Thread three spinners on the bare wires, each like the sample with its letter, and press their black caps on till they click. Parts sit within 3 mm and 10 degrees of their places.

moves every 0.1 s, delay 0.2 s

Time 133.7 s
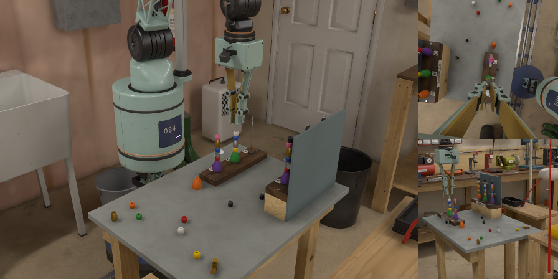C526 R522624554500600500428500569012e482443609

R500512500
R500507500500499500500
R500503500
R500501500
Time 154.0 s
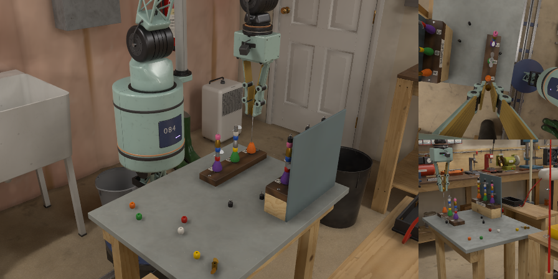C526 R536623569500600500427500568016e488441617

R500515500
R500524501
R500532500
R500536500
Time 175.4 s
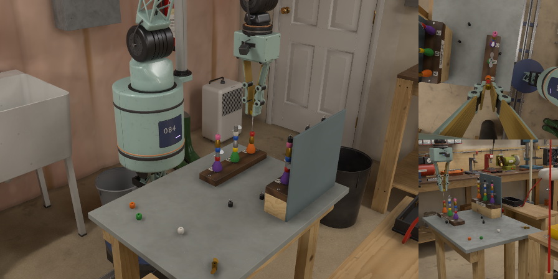C526 R536622569500600500427500569014e488441618

R501503501
R501505501
R501507500
R500508500
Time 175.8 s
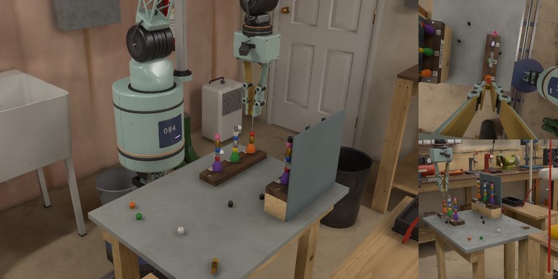C526 R536623569500600500427500569014e488441617

R500514500
R500520500
R500523500
R500522501
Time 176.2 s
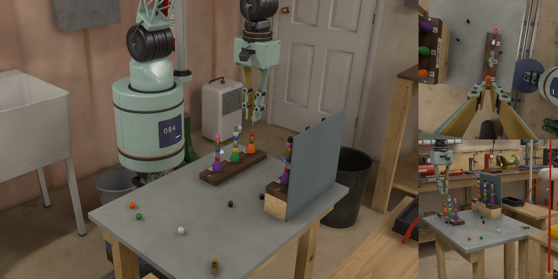C526 R536628569500600500427500569014e491443615

R500517500
R500511499
hold
hold
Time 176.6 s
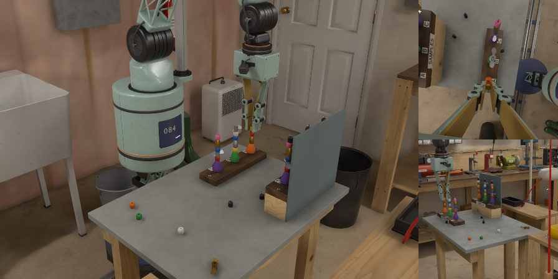C526 R536637569500600500427500569014e497448609

R500500501
hold
R500500500
hold
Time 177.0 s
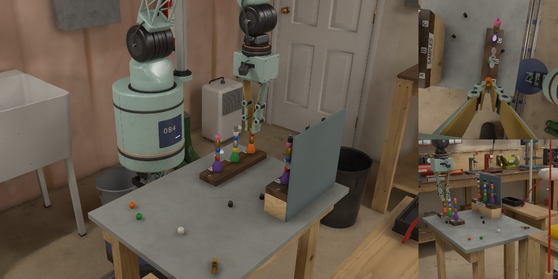C526 R536638569500600500427500569014e498448608

R500500500500500500515
hold
hold
hold
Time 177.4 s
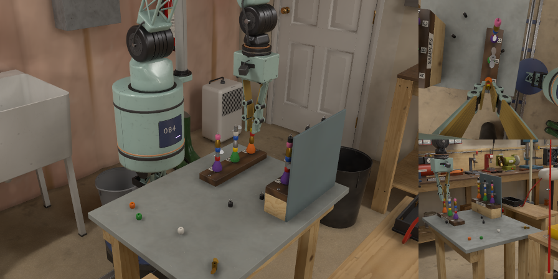C526 R536638569500600500427500569021e498448608

hold
hold
R500493500
R500485500500499500500
R499473498500498500500
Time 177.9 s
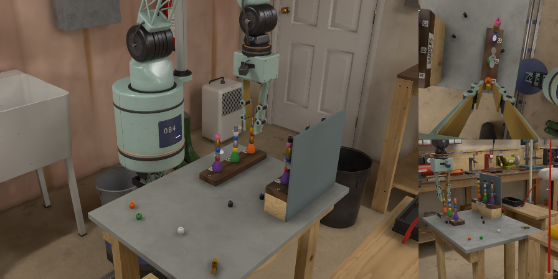C526 R536637570500600500427500569030e498448608

R499464494500497500500
R496462484500496500500
R494467472500494501500
R491478458501493501500
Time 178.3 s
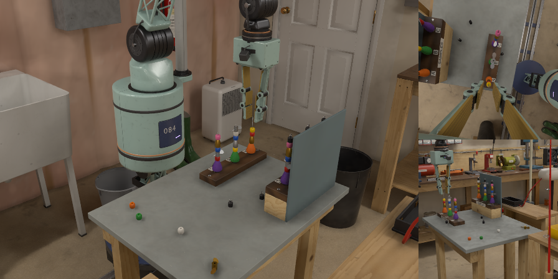C526 R536624568501600500425501566030e490443615

R489487451501494501500
R488496447500494501500
R488501447499493501500
R487505448498493500500
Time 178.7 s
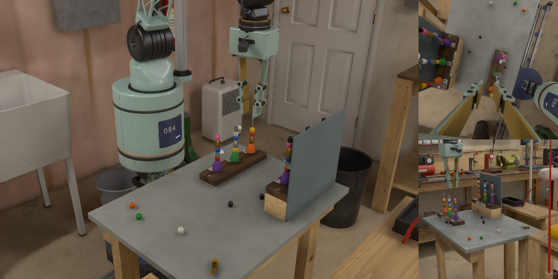C526 R532615549500600501419499559030e484442612

R488508447498494500500
R487510448498494501500
R488513448498493501500
R488514449497493500500
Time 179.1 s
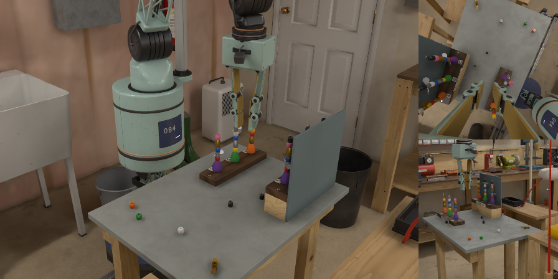C526 R526617527501600502413500550030e483447598

R487515449497494500500
R487517449498494501500
R488518449498493501500
R488519449497493500500
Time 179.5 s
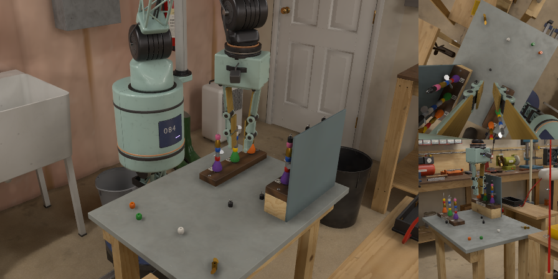C526 R520623505501600502409500541030e483456582

R488519450497493500500
R488520450497494500500
R488521450497494500500
R488522451498493500500
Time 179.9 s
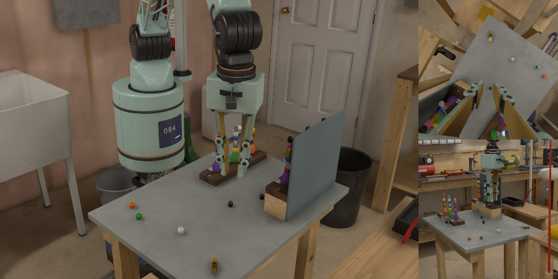C526 R515631483500600502405500531030e482467566

R489524451498493500500
R489524452497493500500
R488524453497494500500
R489524456
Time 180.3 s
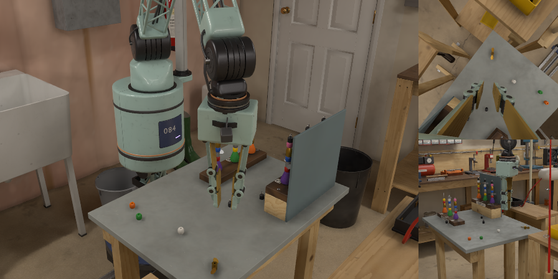C526 R510640462500600503402500521030e481481550

R490523460497499500500
R492519468
R494516474
R496512483
